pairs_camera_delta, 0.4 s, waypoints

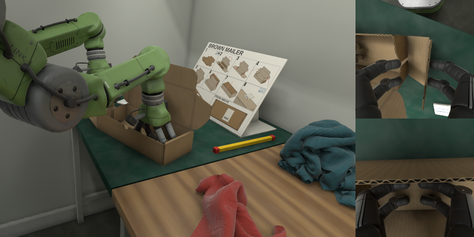R -68 86 760, -1 88 47, -76 -31 57, 12, tips 18 -15 126, 18 14 126, -18 17 130, -18 -17 131. L -249 -50 877, 13 97 20, -75 -4 66, 47, tips 18 32 131, 18 -31 131, -18 -31 131, -18 32 131. Base. Camera 371, 9 -92 -38

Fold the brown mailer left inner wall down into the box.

R: position x=-2 y=+11 z=+2 rotation rx=+0.2 ry=+0.2 rz=-0.1 grip=+7 thumb thumb_x=+0 thumb_y=-3 thumb_z=+4 index index_x=+0 index_y=+4 index_z=+4 middle middle_x=+0 middle_y=-1 middle_z=+0 ring ring_x=+0 ring_y=+0 ring_z=+0 | L: position x=+42 y=-12 z=-40 rotation rx=-0.4 ry=+0.1 rz=+0.0 grip=-1 thumb thumb_x=+0 thumb_y=+0 thumb_z=+0 index index_x=+0 index_y=+0 index_z=+0 middle middle_x=+0 middle_y=+0 middle_z=+0 ring ring_x=+0 ring_y=-1 ring_z=+0 | base forward=+0 left=+0 turn_left=+0.0
